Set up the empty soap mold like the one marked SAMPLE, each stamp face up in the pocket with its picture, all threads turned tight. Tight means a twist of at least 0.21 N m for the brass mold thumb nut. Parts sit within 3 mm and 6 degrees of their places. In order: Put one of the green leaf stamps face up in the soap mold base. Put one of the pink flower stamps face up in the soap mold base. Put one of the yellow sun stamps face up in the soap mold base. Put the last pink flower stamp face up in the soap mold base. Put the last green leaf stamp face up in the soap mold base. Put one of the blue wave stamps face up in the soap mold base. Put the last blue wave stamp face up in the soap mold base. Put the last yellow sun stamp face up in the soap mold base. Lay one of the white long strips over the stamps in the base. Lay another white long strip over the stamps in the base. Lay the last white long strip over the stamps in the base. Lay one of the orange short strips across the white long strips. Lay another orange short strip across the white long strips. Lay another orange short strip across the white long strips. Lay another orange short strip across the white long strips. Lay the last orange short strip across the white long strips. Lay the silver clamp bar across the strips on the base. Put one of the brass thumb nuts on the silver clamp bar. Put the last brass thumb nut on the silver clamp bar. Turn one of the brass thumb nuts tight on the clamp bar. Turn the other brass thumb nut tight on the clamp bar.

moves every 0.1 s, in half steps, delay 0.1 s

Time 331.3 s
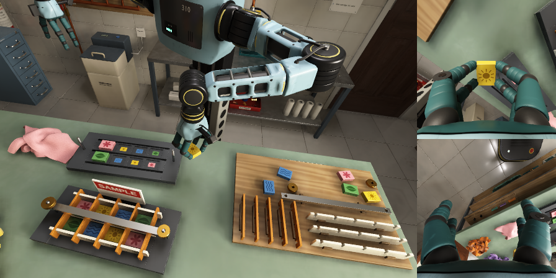C549 R370597456500600500579500439112t519434631i519566631m481566631r481434631e381557530 L494626356501600499425500434028t518522630i519477631m481477631r481522631e571560368

L327502551500436502500
L327510551501438504500e320486470
L329520550501438504500e323494488
L331532550499438504500
L342546545499442504500
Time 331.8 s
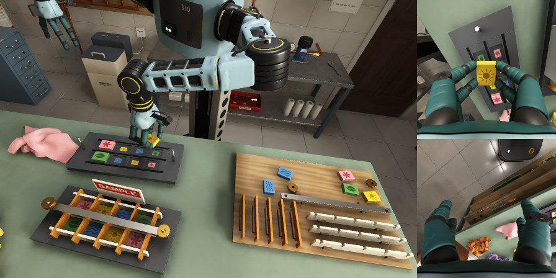C549 R369597456500600500579500439112t519434631i519566631m481566631r481434631e381557530 L460628365502600500459501409028t518522630i519477631m481477631r481522631e537555358

L362560541499450504500
L394570531499462504500
L433572520499476504500
L465560510
L487538505
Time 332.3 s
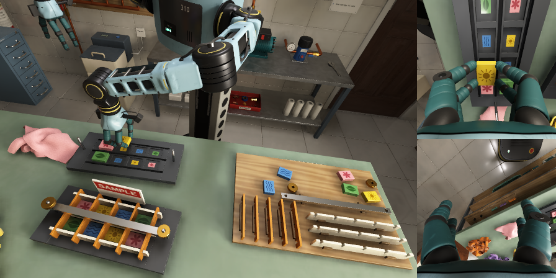C549 R369597456500600500579500439112t519434631i519566631m481566631r481434631e381558530 L436640372501600501487501401028t518522630i519477631m481477631r481522631e510561363

L499520502499498502500
hold
L502502500
hold
L502500500
L504504499509500496500
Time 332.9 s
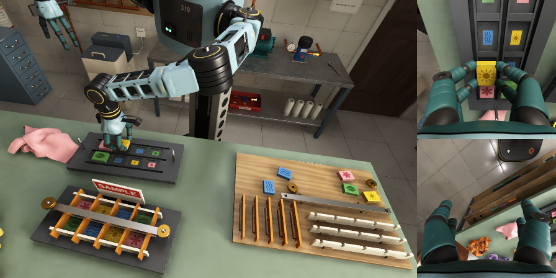C549 R369597456500600500579500439112t519434631i519566631m481566631r481434631e381558530 L435644372500600500488500401028t518522630i519477631m481477631r481522631e507564363

L507512496515500492500
L507516496515500492500
L505518497
L501512498
L500506498
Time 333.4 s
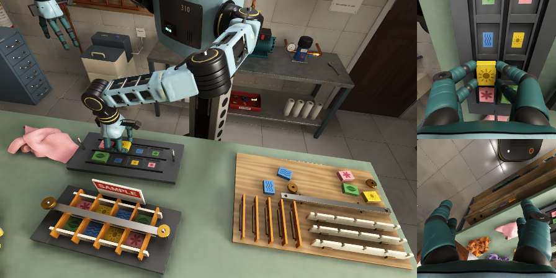C549 R369597456500600500579500439112t519434631i519566631m481566631r481434631e381558530 L436646372504600507488508401028t518522630i519477631m481477631r481522631e506566364

L499502496
L499500496
L501502498495500505500
L502504501490500511500
L505504503488500511500
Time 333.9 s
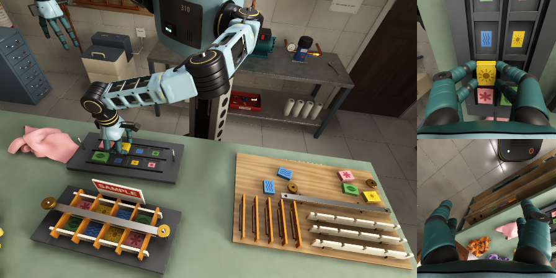C549 R369597456500600500579500439112t519434631i519566631m481566631r481434631e381558530 L435647371504600507488508401028t518522630i519477631m481477631r481522631e506567364

L507504504490500511500
hold
hold
hold
hold
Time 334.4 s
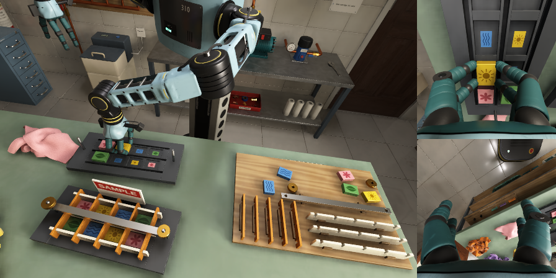C549 R369597456500600500579500439112t519434631i519566631m481566631r481434631e381558530 L436648371498600501488501401028t518522630i519477631m481477631r481522631e508566363

hold
hold
L504500499
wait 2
L504500499498500500500t500495499i500509498m500509498r500492498
L504498499t500501500i500501500m500499500r500499500
L504496501t500502500i500498500m500498500r500502500
L504494501t500504500i500496500m500496500r500504500
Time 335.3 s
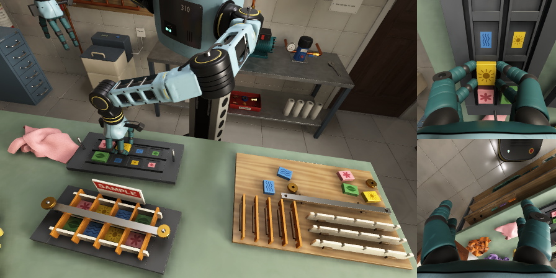C549 R369597456500600500579500439112t519434631i519566631m481566631r481434631e381558530 L436648371498600501488500401031t518523631i519476631m481476631r481523631e509566363

L504484501t500510500i500490500m500490500r500511500
L504472499t500511500i500489500m500489500r500511500
L506454501i500493500m500492500r500508500
L516438498500498500500
L547428497i500499500
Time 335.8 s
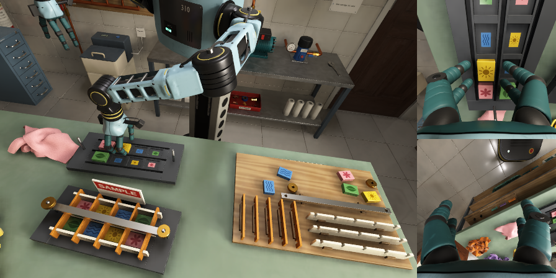C549 R369597456500600500579500439112t519434631i519566631m481566631r481434631e381558530 L436643371498600500488500401052t518535631i519466631m481466631r481534631e510564363

L583424493e579452479
L625432489502496500500e618456477
L655442486501494498500e652460483
L675458484501494498500
L681470484501494498500
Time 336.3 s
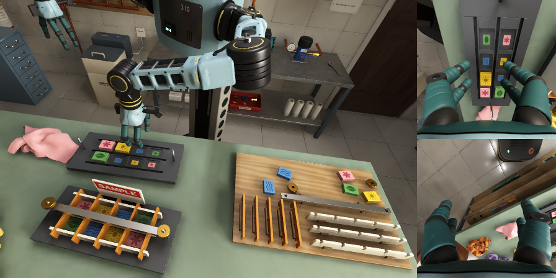C549 R369597456500600500579500439112t519434631i519566631m481566631r481434631e381557530 L456630369497600500490500400053t518535631i519465631m481465631r481535631e527555359

L684480486501494498500
L686486485501494498500
L686492487501494496500
L686498487501494496500
L686502487501494496500
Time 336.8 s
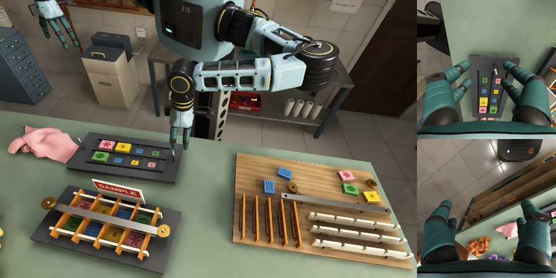C549 R369597456500600500579500439112t519434631i519566631m481566631r481434631e381558530 L492626365497600500494500400054t518535631i519465631m481465631r481535631e565558365

L686504487501494496500
L686506487501494496500
L686508487501494496500e600566672
L686512487501494496500e573558672
L686514485501494496500e550546663
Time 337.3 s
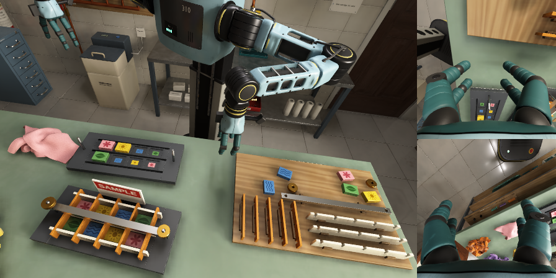C549 R370597456500600500579500439112t519434631i519566631m481566631r481434631e381558530 L528627362497600500498500400054t518535631i519465631m481465631r481535631e595571394

L686516485501494496500e533532648
L688516487501494496500e518520629
L688518487499494496500e509508611
L688520487499494496500e502506586
L688522487499494496500e499502566
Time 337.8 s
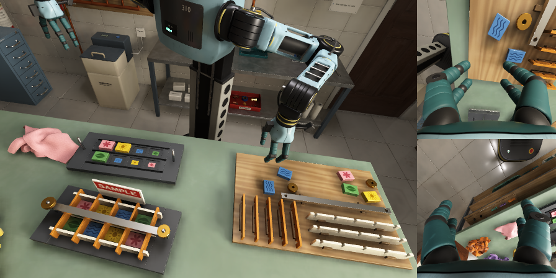C549 R369597456500600500579500439112t519434631i519566631m481566631r481434631e381557530 L564630358498600500502500400054t518535631i519465631m481465631r481535631e602578422

L688524487499492496500e499496539
L687526485e499496523
L687528485499494496500e501496504
L686530485499494496500e501498487
L682532486499494496500e501498471
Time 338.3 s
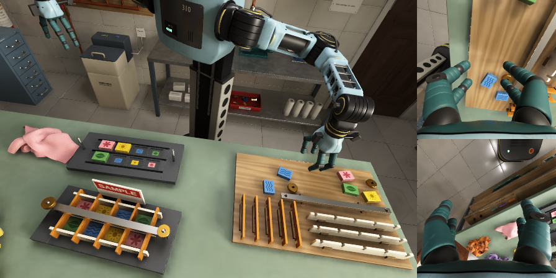C549 R370597456500600500579500439112t519434631i519566631m481566631r481434631e381557530 L600635354498600500506501400054t518535631i519465631m481465631r481535631e602578431

L670536487499494496500e501500459
L653538489499494496500e499500451
L621538492e497506451
L591536495499496494500e497504460
L555526499
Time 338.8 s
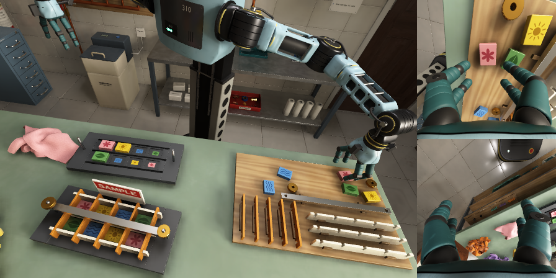C549 R370597456500600500579500439112t519434631i519566631m481566631r481434631e381558530 L630642352498600501510501401054t518535631i519465631m481465631r481535631e602578422

L529514501
L513504501
hold
hold
hold
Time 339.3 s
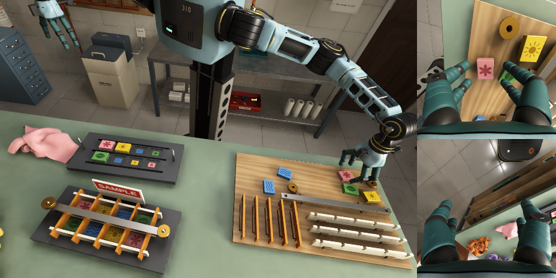C549 R370597456500600500579500439112t519434631i519566631m481566631r481434631e381558530 L635645351500600500511500401054t518535631i519465631m481465631r481535631e602579419

L499516504t500495500i500505500m500505500r500495500
L498528509
L498534509t500495500i500505500m500505500r500495500
L499528504t500495500i500505500m500505500r500495500
L499518502t500496500i500505500m500505500r500495500
Lt500496500i500505500m500505500r500495500
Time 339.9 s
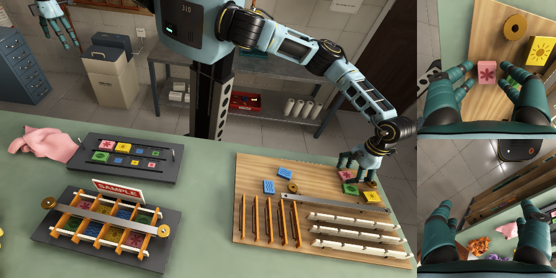C549 R370597456500600500579500439112t519434631i519566631m481566631r481434631e381558530 L635649352500600500511500401043t518529631i519470631m481470631r481529631e602580419

Lt500496500i500505500m500506500r500495500
Lt500496500i500505500m500506500r500495500
L500500502t500496500i500505500m500506500r500495500
L499496502t500500501i500501500m500501500r500499500
L492478502t500497499i500507498m500507498r500493498
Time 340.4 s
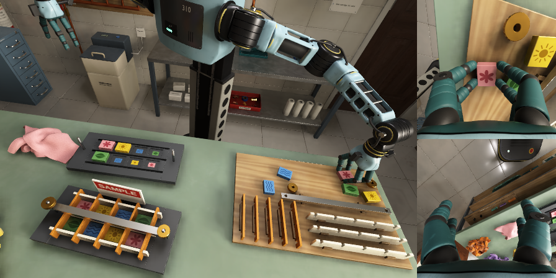C549 R370597456500600500579500439112t519434631i519566631m481566631r481434631e381558530 L635651352500600500511500401031t518524631i519476632m481476632r481524631e602580419

L480458503t500492498i500513496m500514496r500487496
L447444502t500489496i500517494m500518493r500483494e504490534
L411440504500502500500m500517494e504492542
L376440504500504500500e502494545
L351442506500506500500e501494541
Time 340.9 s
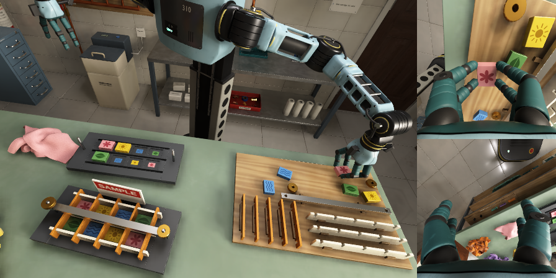C549 R370597456500600500579500439112t519434631i519566631m481566631r481434631e381557530 L626642352501600500511500401028t518523630i519478631m481478631r481523631e602579424

L337448507500508502500e501494531
L329452507500508502500e500498516
L325456506501508504500e500500500
L325458506501506504500e499500480
L325462506503506503500e502498463
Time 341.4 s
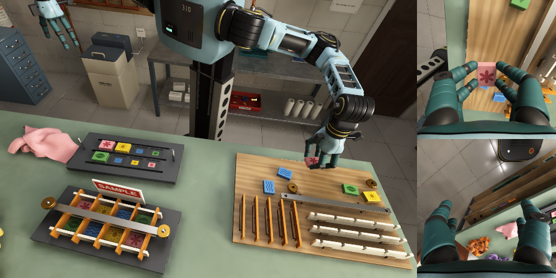C549 R370597456500600500579500439112t519434631i519566631m481566631r481434631e381557530 L594632353502600499506499400028t518523630i519478631m481478631r481523631e603577429

L323464506503506503500e501494444
L323468506501508504500e497494427
L323470506501508504500e494490411
L323474506500508502500e485486391
L323476506502508501500e474476371
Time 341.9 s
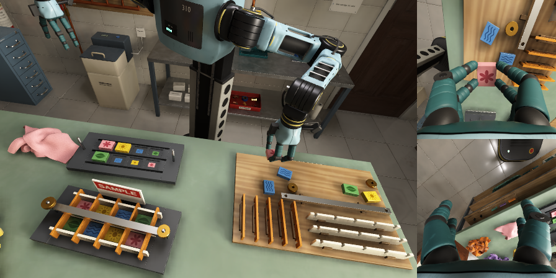C549 R370597456500600500579500439112t519434631i519566631m481566631r481434631e381557530 L559626354501600499501499400028t518523630i519478631m481478631r481523631e602576419

L323478506e461468359
L323482506500506502500e443458351
L321486509501506504500
L321490507501508504500
L321494509501508504500
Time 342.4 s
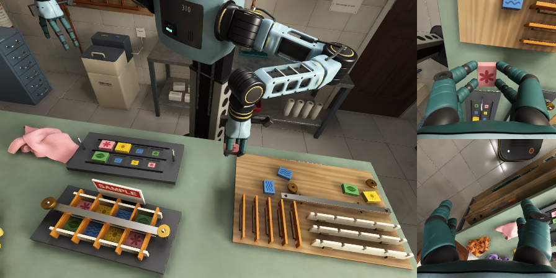C549 R370597456500600500579500439112t519434631i519566631m481566631r481434631e381557530 L524622355501600500497500400028t518523630i519478631m481478631r481523631e594570391

L321500507500508502500
L321510509
L321520509499506502500e334454405
L325534508499506504500
L333550506499508504500
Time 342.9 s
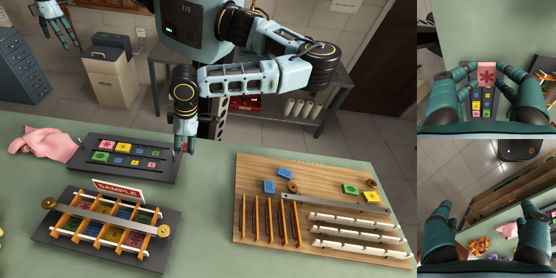C549 R369597456500600500579500439112t519434631i519566631m481566631r481434631e381557530 L489624356502600500492501400028t518523630i519478631m481478631r481523631e567558366

L358570507
L386586506499504504500
L427588505
L462580503499502504500
L484554502
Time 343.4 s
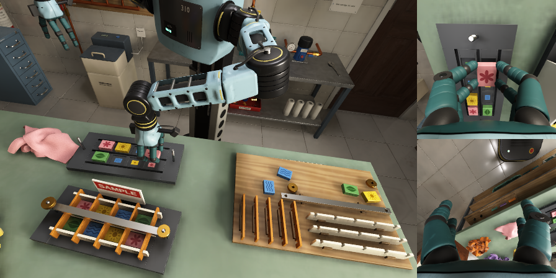C549 R369597456500600500579500439112t519434631i519566631m481566631r481434631e381558530 L465638357501600501489501401028t518523630i519478631m481478631r481523631e539560358

hold
hold
hold
hold
hold
L505502497491500498500
